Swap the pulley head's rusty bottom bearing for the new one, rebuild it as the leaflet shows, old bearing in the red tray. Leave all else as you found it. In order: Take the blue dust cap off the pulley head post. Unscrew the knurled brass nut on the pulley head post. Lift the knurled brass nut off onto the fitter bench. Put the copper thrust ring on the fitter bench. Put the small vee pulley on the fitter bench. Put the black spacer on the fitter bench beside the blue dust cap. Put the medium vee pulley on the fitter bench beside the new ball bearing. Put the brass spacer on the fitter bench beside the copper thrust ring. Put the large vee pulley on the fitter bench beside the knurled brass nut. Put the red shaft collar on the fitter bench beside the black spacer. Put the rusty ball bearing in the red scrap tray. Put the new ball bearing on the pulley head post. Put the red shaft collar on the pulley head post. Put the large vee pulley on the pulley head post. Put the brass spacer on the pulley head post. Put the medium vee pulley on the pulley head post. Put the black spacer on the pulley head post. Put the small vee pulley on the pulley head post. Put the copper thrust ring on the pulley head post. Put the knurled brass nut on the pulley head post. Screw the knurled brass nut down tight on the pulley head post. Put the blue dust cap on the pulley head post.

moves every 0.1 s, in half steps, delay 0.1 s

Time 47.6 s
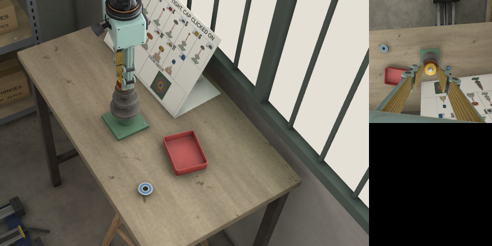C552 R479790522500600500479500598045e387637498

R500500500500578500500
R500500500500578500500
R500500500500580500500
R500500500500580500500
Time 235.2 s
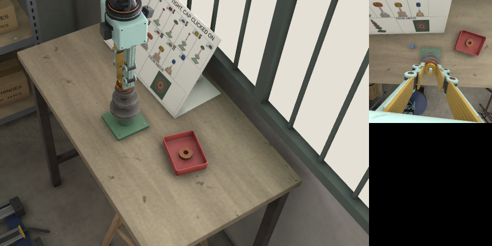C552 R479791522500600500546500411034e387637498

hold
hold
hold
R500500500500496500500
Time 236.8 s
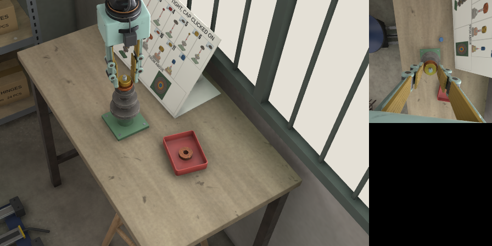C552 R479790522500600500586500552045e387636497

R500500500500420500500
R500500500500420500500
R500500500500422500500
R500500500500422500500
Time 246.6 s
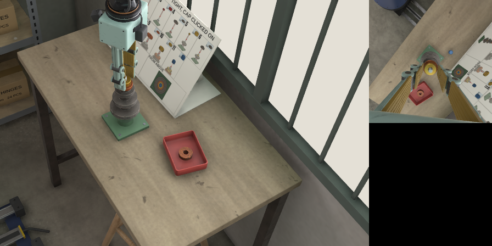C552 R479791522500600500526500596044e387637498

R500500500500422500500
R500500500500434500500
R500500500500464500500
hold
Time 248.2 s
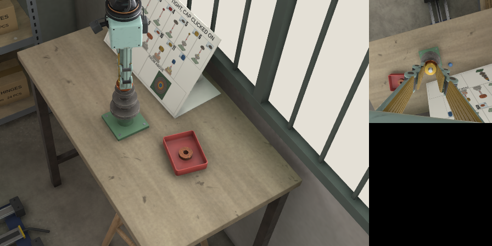C552 R479791522500600500495500600035e387637498

R500500500500580500500
R500500500500580500500
R500500500500580500500
R500500500500578500500
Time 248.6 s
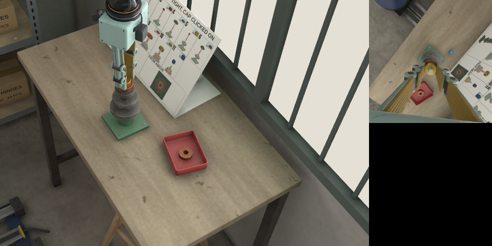C552 R479791522500600500548500588035e387637498

R500500500500580500500
R500500500500580500500
R500500500500580500500
R500500500500580500500
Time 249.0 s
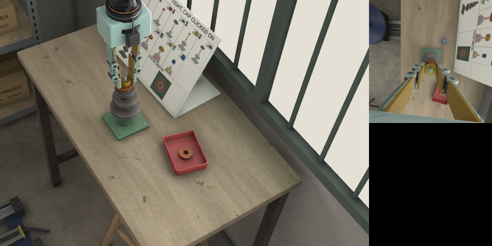C552 R479791522500600500593500537035e387637498

R500500500500580500500
R500500500500472500500
hold
hold
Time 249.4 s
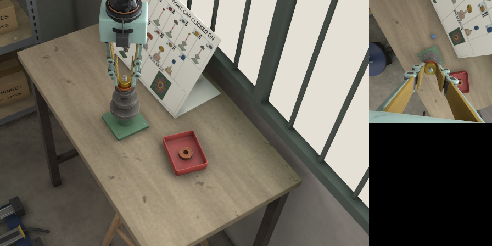C552 R479791522500600500599500516035e387637498

hold
hold
R500500500500534500500
R500500500500568500500
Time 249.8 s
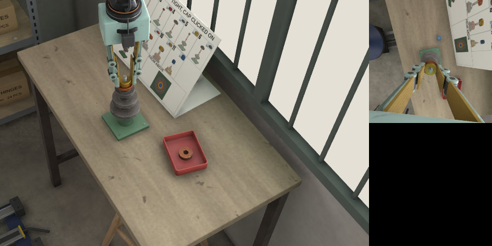C552 R479791522500600500597500523035e387637498

R500500500500580500500
R500500500500582498500
R500500500500582498500
R500500500500562500490
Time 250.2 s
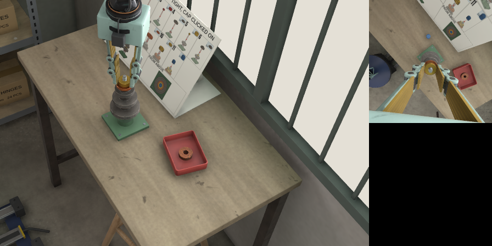C552 R479791522501600500593499464036e387637498

R500500500500528502490
R500500500500508500490
hold
R500500500500500500500
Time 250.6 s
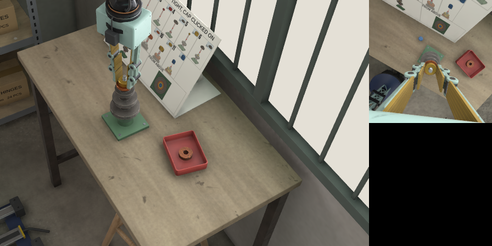C552 R479791522500600500584500446035e387637498

hold
hold
R500500500500500500516
hold
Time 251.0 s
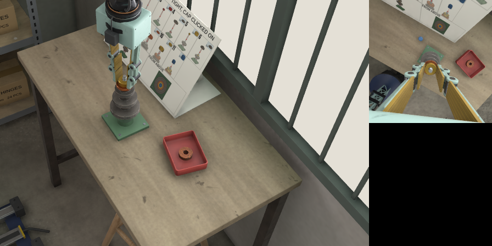C552 R479791522500600500584500446035e387637498

hold
hold
R500496500
R500484500500498500500
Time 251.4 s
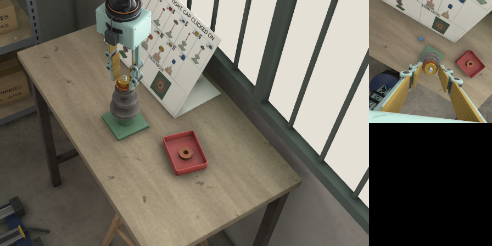C552 R479791522500600500584500446051e387637498

R502472504
R507466514500494500500
R515474529500490500500
R518506547500486500500
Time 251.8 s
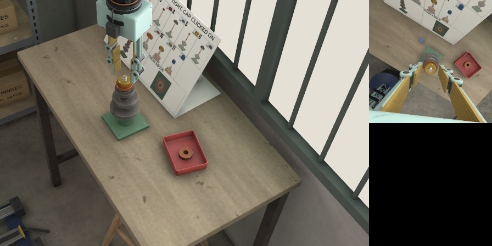C552 R481784525500600500587500450051e385635499

R517542561500484500491
R509570560500482500500
R502580554500480500500
R496584548502480498500
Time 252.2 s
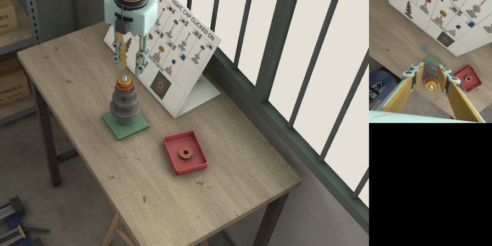C552 R483795537499600499592500461042e390642505

R492588544502480498500
R488590538502480498500
R488590536502482498500
R487588533502486498500
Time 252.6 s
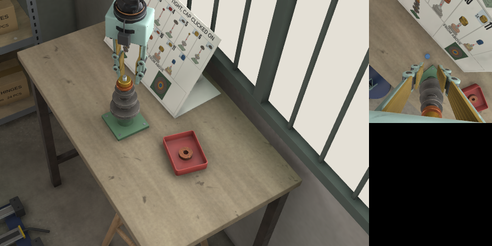C552 R481815546499600499597501475042e396653513

R487580527502488498500
R491560518502490498500
R494536510
R498514504502498498500
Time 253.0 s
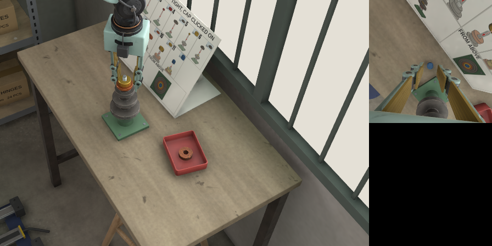C552 R478830551500600499599500484042e401662519

hold
R500500498
hold
R500504500
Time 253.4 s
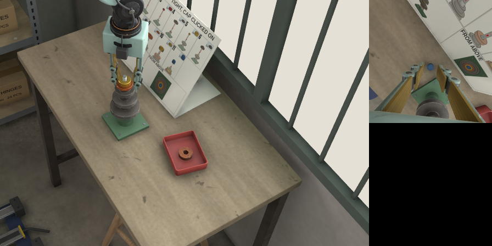C552 R478831551500600500599500484042e401663520

R500514500
R500524500
R500526500
R500522500
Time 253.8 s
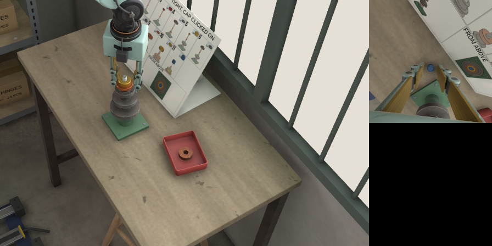C552 R478836551500600500599500484042e403665520

hold
hold
R500500500500500500460
R500502500500500500460
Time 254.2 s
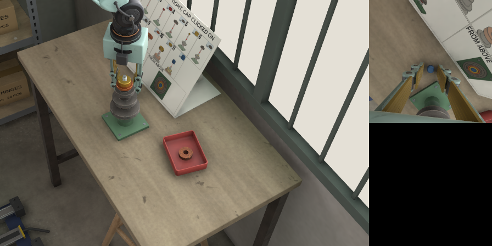C552 R478837551500600500599500484042e403666521

R500500500500500500460
R500498500500500500460
hold
hold
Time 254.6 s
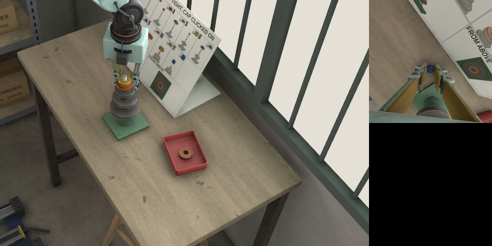C552 R478837551500600500599500484021e403666521

hold
R500492500
R500476500
R500450498
R500426496
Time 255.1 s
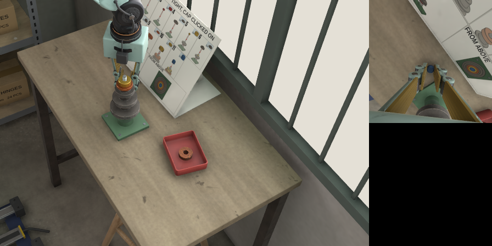C552 R478833551500600500599500484021e401662520

R498410492
R501406486
R501406480
R501406474
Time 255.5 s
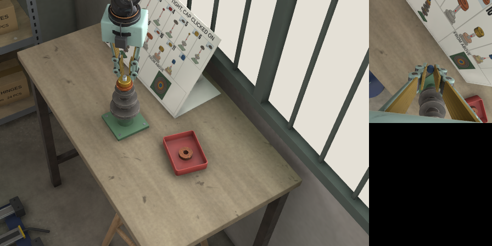C552 R478813549501600501599499484021e394650515

R499408466
R500412456
R502420446
R503426440
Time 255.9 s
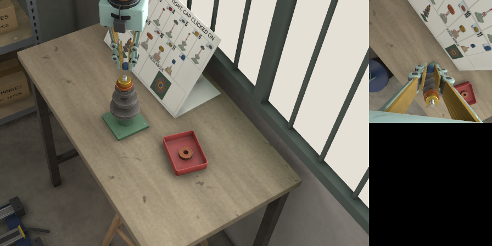C552 R478793541501600501599499484021e386639506

R501438432
R501454426
R501478438
R502502464
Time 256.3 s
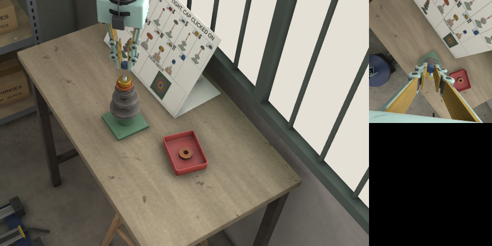C552 R479781526501600501599500484021e383633497

R501512486
R500508496
R500500500
hold
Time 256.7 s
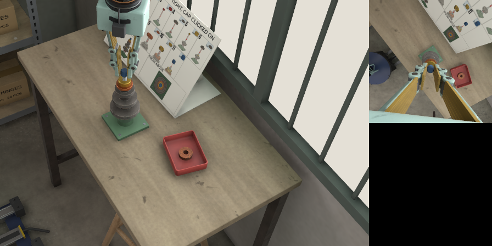C552 R479782522500600500599500484021e383633496

hold
R500504500
R500512500
R502518500
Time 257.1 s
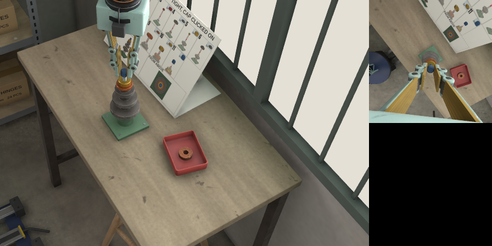C552 R479783522500600500599500484021e384634497

R502520500
R500518500
R498518500
R500518498
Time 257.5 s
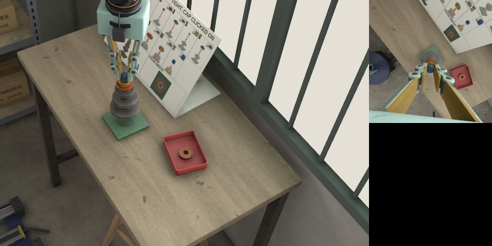C552 R479787522500600500599500484021e385635497

R500522498
R500526500
hold
hold
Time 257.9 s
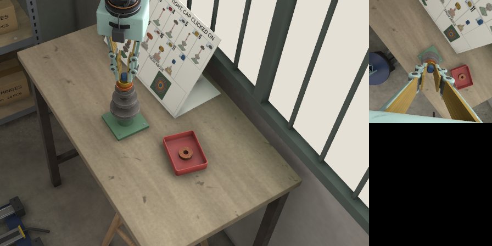C552 R479787522501600500599500484021e385635497

hold
R500516498
R500510498
R500502498
R500496500
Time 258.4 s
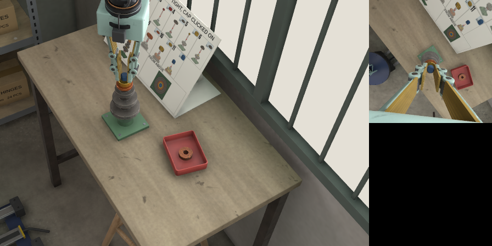C552 R479787522500600500599500484021e385635497

hold
hold
R500498498500500500519
R500496498
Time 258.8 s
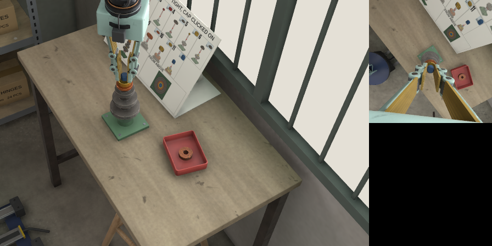C552 R479787522501600500599500484021e385635497

R500484498
R498466500500500502540
R492436500500500502540
R482414495500500500540
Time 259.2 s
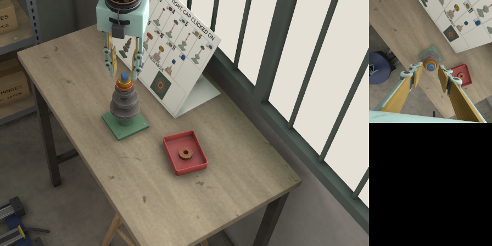C552 R479779522500600500599500484063e382631496

R456418490500500500537
R437440485
R441466485
R456484488
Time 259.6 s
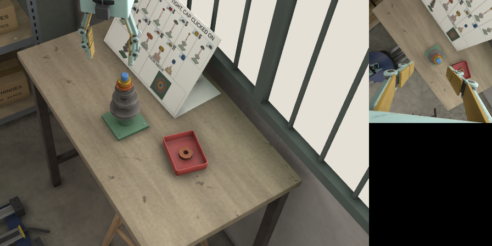C552 R467765519502600501599498484100e368620492

R480498493
R494500498
hold
hold
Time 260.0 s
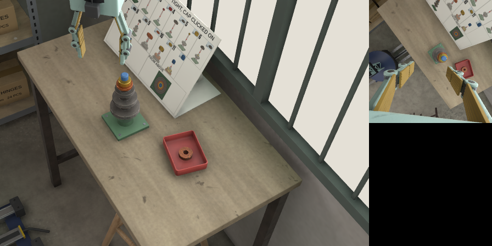C552 R465764518501600501599500484100e366619492

hold
hold
hold
hold
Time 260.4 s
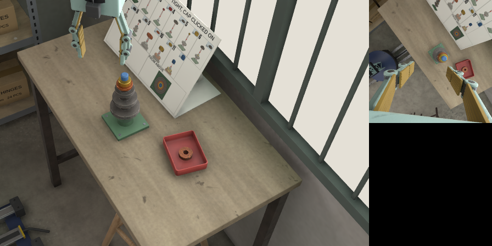C552 R465764518500600500599500484100e367619492

hold
hold
hold
hold
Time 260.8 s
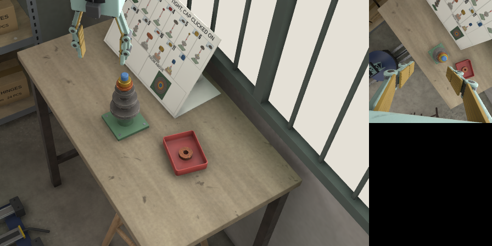C552 R465764518500600500599500484100e367619492

hold
hold
hold
hold
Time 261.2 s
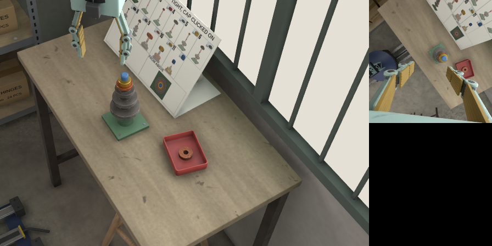C552 R465764518500600500599500484100e367619492

done
